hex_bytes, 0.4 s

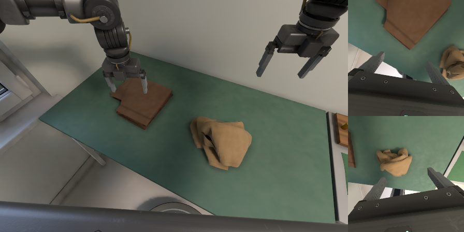R 309 294 368, 0 100 0, 100 0 -6, 110. L -168 420 431, 0 100 0, 100 0 -6, 110. Base. Head 3 54. Camera 647, 0 81 59, 100 0 0

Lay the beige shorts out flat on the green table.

8008008008008008000008008008008008008000007FF800528800800
